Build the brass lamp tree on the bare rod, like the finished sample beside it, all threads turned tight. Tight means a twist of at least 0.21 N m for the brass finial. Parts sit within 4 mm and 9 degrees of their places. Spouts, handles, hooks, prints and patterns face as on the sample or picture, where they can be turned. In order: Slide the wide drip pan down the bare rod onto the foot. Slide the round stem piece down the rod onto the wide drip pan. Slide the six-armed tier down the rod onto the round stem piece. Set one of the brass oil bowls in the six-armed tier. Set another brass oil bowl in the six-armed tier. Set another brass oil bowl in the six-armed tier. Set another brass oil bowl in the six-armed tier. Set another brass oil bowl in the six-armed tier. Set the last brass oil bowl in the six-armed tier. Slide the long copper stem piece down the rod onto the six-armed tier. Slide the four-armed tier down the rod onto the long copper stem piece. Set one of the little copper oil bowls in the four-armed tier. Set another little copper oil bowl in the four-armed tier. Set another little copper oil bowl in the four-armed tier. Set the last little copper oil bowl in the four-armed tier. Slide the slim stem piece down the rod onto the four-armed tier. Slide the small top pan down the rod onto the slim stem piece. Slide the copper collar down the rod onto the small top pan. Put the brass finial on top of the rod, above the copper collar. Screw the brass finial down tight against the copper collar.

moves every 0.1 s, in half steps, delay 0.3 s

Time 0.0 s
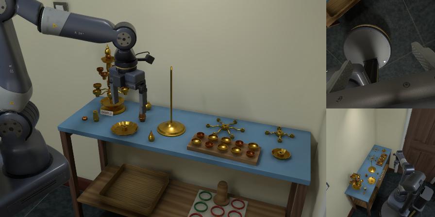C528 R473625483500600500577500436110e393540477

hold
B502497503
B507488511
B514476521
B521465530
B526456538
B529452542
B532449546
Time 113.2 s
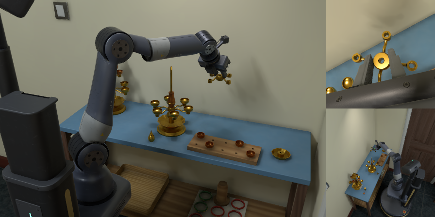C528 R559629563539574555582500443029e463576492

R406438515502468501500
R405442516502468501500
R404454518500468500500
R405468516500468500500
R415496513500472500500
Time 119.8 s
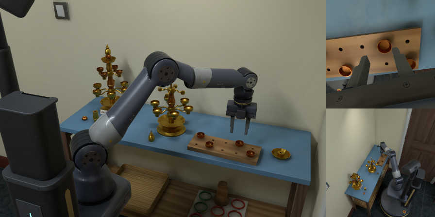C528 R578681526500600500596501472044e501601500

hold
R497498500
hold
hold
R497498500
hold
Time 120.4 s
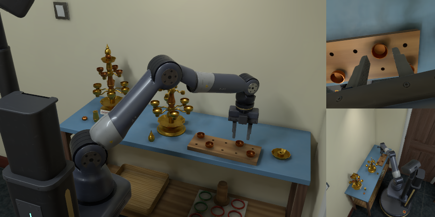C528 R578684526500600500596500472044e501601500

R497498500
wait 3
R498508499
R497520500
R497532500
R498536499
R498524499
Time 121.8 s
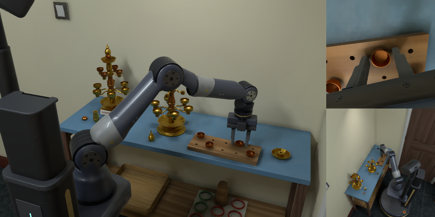C528 R578692526500600500596500473044e503603501

R498500499500500500462
hold
hold
hold
R497486500
R497470500
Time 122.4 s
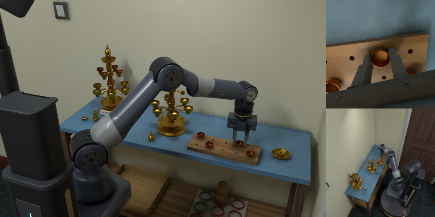C528 R578692526500600500596500473032e503603501

R494442505
R485424514500502500500
R470416527
R456418539500502500500
R445424546500502500500
R440432550500504500500
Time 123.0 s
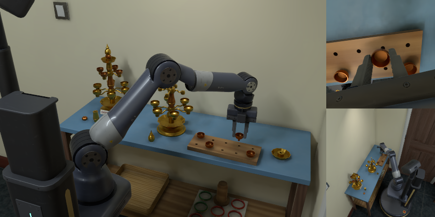C528 R576681528500600500596500472032e499600501

R439438554
R438438556499502502500
R438438556499504502500
R439440554502504501500
R436438555
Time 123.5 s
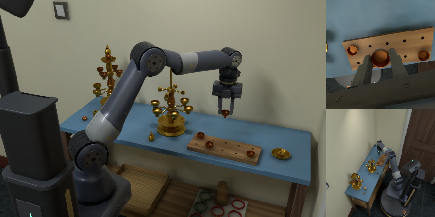C528 R562661541501600500595499470032e487590503

R435440556500502500500
R435442559500504500500
R435444559
R434446558502504501500
R434452558
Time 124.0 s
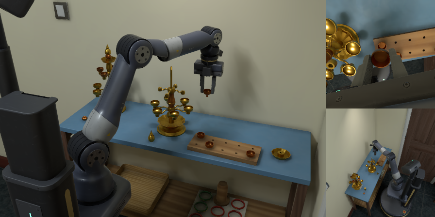C528 R545645557500600500594500467032e476585507

R431464561500502500500
R430482563500502500500
R438506556500504500500
R452524544
R471530526
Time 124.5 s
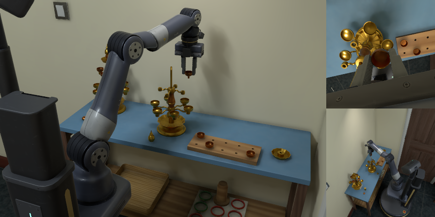C528 R525631575500600500593499464032e468584514

R488526509
R497514500502500501500
hold
hold
hold
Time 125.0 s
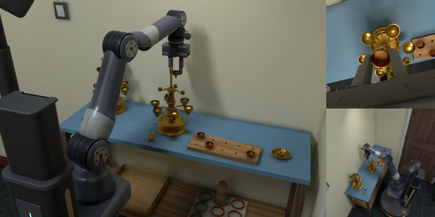C528 R516637584500600500593500462032e465584516

hold
R501498498
R502498497
hold
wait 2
R498506493
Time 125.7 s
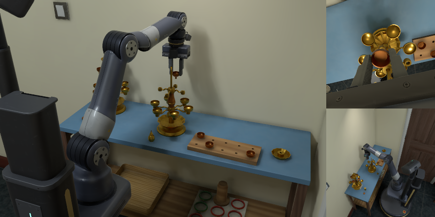C528 R516637584500600500593500462032e465584516

R494514488
R494522488
R496526492
R498524496
R500518497
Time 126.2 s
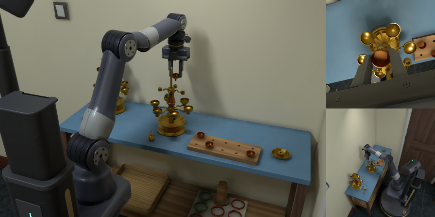C528 R516639582500600500593500462032e465583515

R501516498
R501514498
R498510499
R498504499500500500512
hold
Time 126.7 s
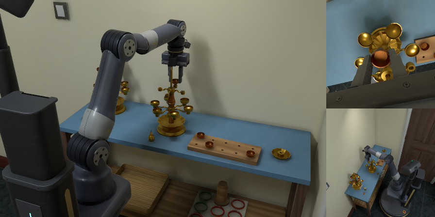C528 R515645582500600500593500462032e464583514

hold
hold
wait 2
R501484498
R502468497
R510456487
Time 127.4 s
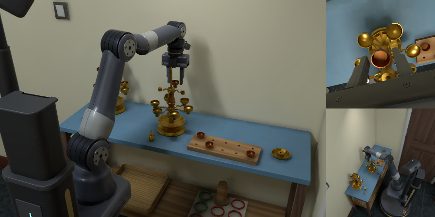C528 R515646582500600500593500462044e464583514

R522454474503502500500
R545466454504504498500
R561486436507504498500
R565510427507504498500
R562530424505502496500
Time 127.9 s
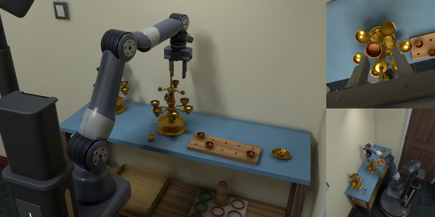C528 R521637576501600502592500461044e465582511

R555544427506502495500
R548554426508504496500
R541562426505504496500
R533566427504502498500
R527570428505502496500
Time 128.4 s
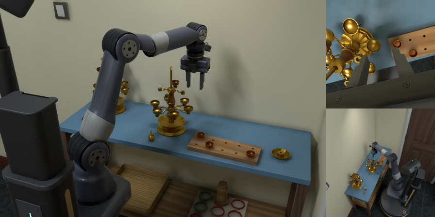C528 R536644558503600508591500459044e467580503

R524574428505504496500
R521576433505502496500
R518580436504502498500
R515576444504502498500
R512572454502502497500
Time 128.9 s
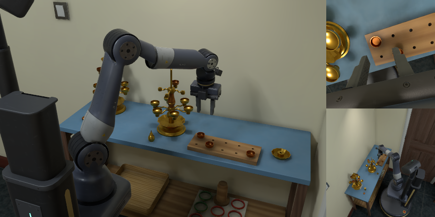C528 R544664538506599513590500456044e469578495

R507554470
R502532487
R501516496
hold
hold
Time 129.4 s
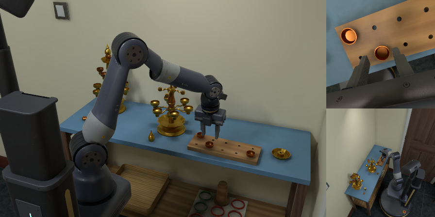C528 R548683526508599515589500455044e475580492

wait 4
R497500500
hold
hold
hold
R500510500
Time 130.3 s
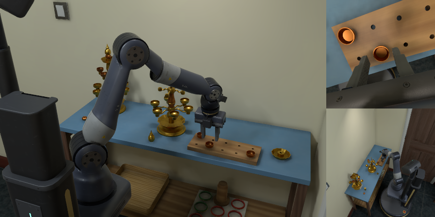C528 R547683526508599515589500455044e476581492

R500522500
R498532499
R498534499
R500524500
R500510500
hold
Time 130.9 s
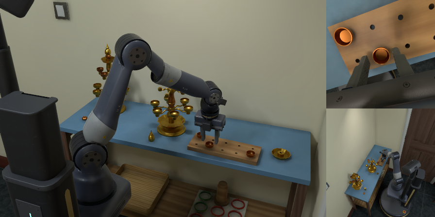C528 R547688526508599515589500455044e478582493

hold
R499500502500500500460
R499500502500500500460
R498500499500500500461
hold
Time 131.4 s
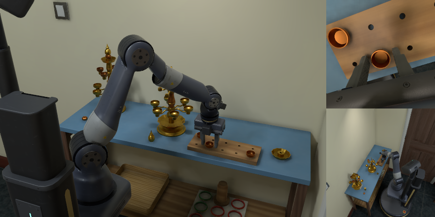C528 R547691526508599515589500455043e479583494

hold
hold
R500486500
R500468500
R495442504
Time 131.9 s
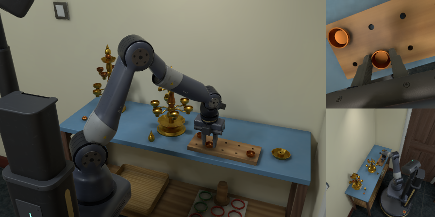C528 R547691526508599515589500455033e479583494

R490422507
R478412516
R466408525
R459410531
R452414537
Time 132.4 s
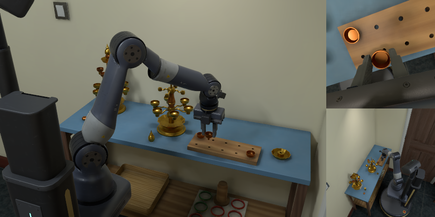C528 R546678527508599515589500455033e473580492

R451418538
R451418538
R450420537
R447422540
R445424543502498501500
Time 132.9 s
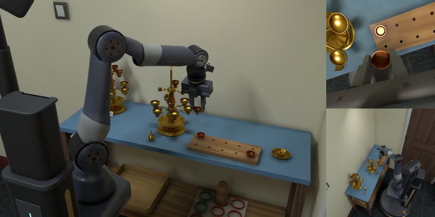C528 R534654537508599515589499455033e458574489

R442432547
R437448550
R433468552
R439496547
R452520537502498501500
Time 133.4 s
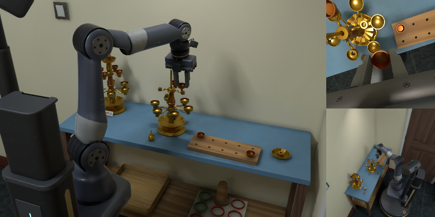C528 R518633549508599515590500456033e449572487

R473528522
R490524507
R497514500500500500500
hold
R501500498
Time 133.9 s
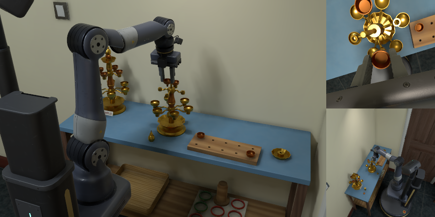C528 R506636559507598516590500456033e445571487

hold
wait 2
R500508497
R499518494
R499524494
R500524497
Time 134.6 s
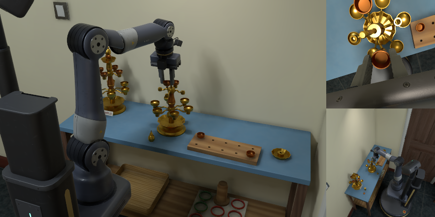C528 R506637559508598516590500456033e445571487

R500522500
R500518500
R501516498
R501514498
R500510500
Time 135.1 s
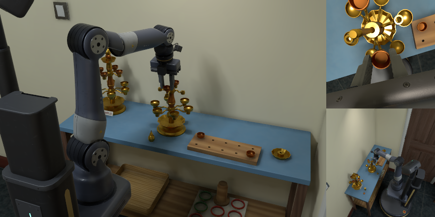C528 R506643558508598516590500456033e445572487

R498506499500500500511
hold
hold
hold
hold
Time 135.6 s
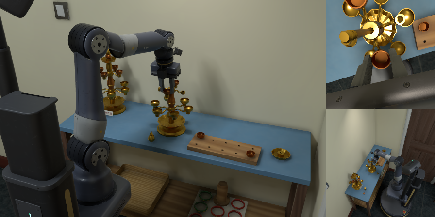C528 R506646558508598516590500456033e446572488

hold
R500486500
R503472500
R511460496499498502500
R520456490497494500500
R540470480493490502500
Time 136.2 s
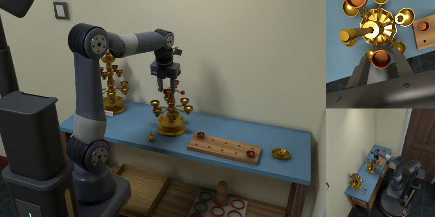C528 R506645558508598516590500456044e445572488

R559494472492486504500
R570528470489482504500
R567552471489482504500
R560570473490484503500
R554580475492486501500
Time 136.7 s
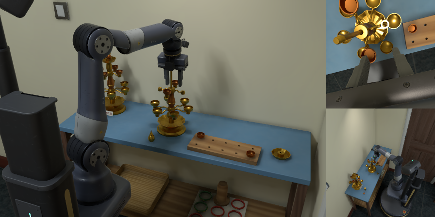C528 R516638553504599511593500465044e453573492

R544584481493488500500
R542586484496488499500
R539586484496490499500
R536588485496490499500
R531582488497492500500
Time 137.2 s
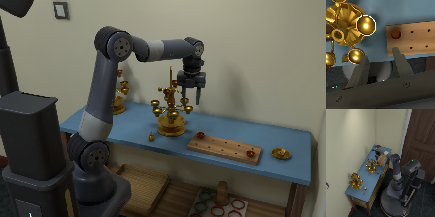C528 R531659547500600503598500478044e466578499

R524570491497494500500
R515552494498496499500
R505530496
R500512497
hold
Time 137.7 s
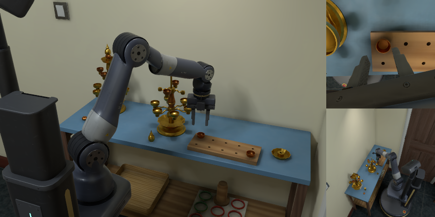C528 R540680544499600500599501486044e476584503

hold
R500510500
R502522501
R500532503
R499534502
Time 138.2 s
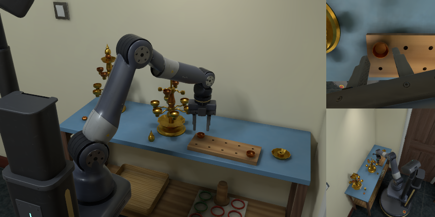C528 R541684544500600500599500486044e478585504

R498524499
R500510497
hold
R500500500
R500498500500500500460
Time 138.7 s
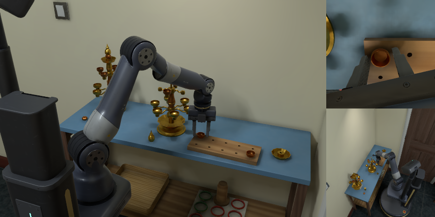C528 R541692544500600500599500486044e480587506

R500498500500500500460
R498498499500500500460
R498500499500500500467
hold
hold
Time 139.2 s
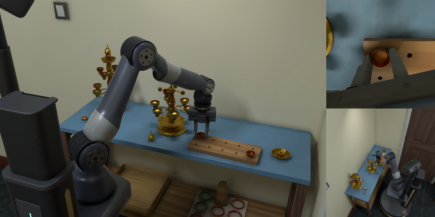C528 R541692544500600500599500486032e481587506

R498486499
R498468499
R494440501500496500500
R486418502500492500500
R472404504500488500500
R462404504500484500500
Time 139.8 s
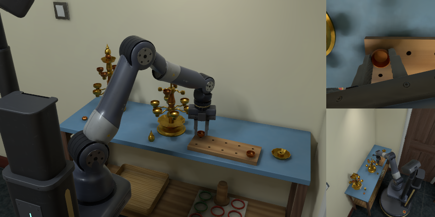C528 R541689544500600500599500486031e479586505

R455402506500480500500
R451404508499478502500
R447406510499476502500
R446412509502474501500
R443412512502474501500
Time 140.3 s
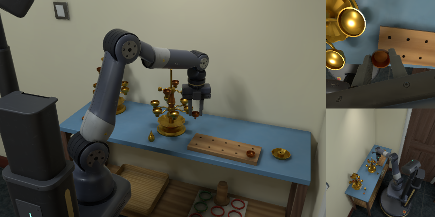C528 R533664545501600500600499499031e467578499

R438414516500474500500
R434424528500470500500
R428432539499468502500
R428446549499466502500
R433460559502464501500
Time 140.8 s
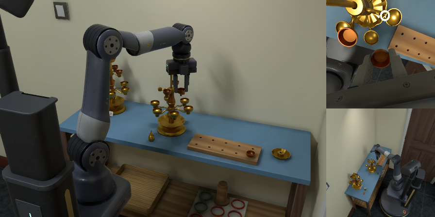C528 R516637550501600500597499526031e452573493

R447482567502466501500
R464506571500468500500
R481532568500470500500
R497550558502478501500
R501546536502486501500
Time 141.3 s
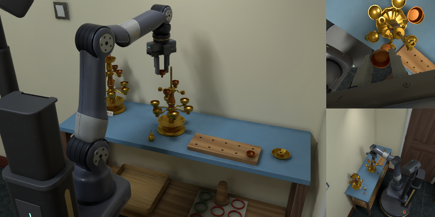C528 R499626563500600500585500553031e449573495

R500532513
hold
R501504498
hold
hold
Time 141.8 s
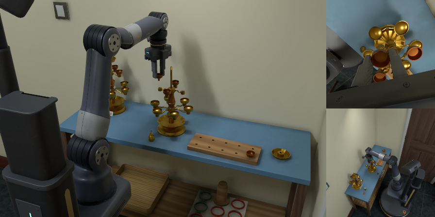C528 R497636576500600500574500567031e453576504

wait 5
R503506492
R506516489
R506522489
R503524492
R501522496
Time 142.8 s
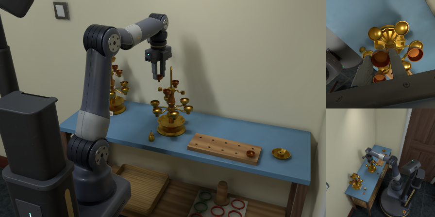C528 R497638576500600500574500567031e453576504

R501518498
R501516498
R500516500
R501512498
R500504497500500500513
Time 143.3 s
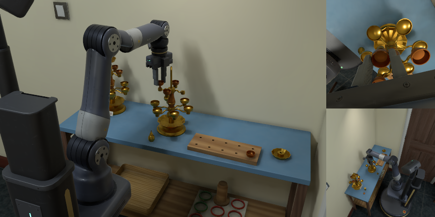C528 R498644574500600500574500567031e453576504

hold
R500500500
R500500500
hold
hold
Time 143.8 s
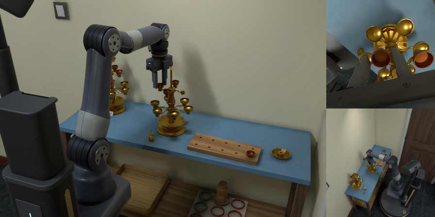C528 R498646574500600500574500567044e453576504

R500484497
R498468496
R498454483
R498448466502504501500
R499460444505506504500
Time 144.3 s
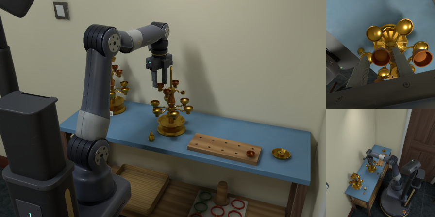C528 R498644574500600500574500567044e453576504

R504480428506508505500
R526502422506510505500
R549516422506510505500
R566526429505510506500
R577530435505510506500
